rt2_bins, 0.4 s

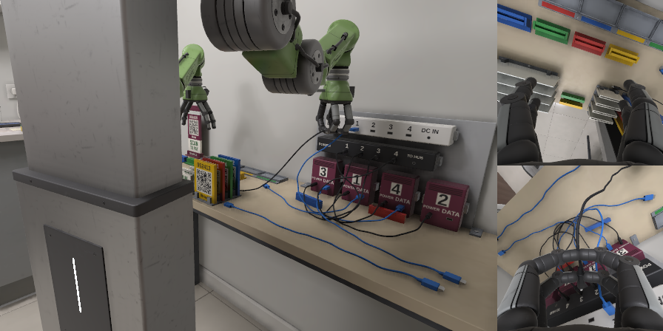R 455 -220 234, 1 0 -100, 74 67 0, 0, tips 18 -5 128, 18 4 128, -18 10 128, -18 -10 128. L 559 342 208, 2 1 -100, 1 -100 -1, 126, tips 18 74 147, 18 -74 147, -18 -74 147, -18 74 147. Base. Camera -404 -408 367, 85 45 -26, 47 -88 2

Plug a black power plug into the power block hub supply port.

0 116 54 119 129 127 184 255 128 128 128 128 128 128 128 128 128 128 128 128 128 128 128 128 128 128 0 128 128 128 128 128 128 128 128 128 128 128 128 128 128 128
